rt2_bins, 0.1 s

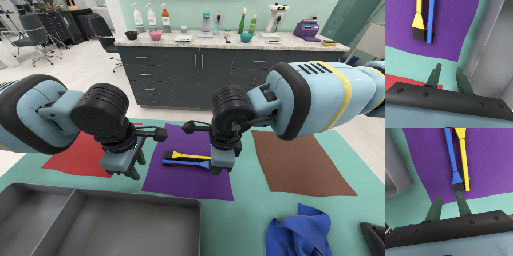R 415 -69 893, 2 1 -100, 99 -10 1, 34. L 398 151 904, 0 -1 -100, -99 11 0, 36. Base. Head 0 46. Camera 212 0 1260, 70 0 -72, 0 -100 0

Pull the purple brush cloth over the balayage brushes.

0 118 119 127 128 128 128 176 127 126 123 128 128 128 172 128 128 128 128 128
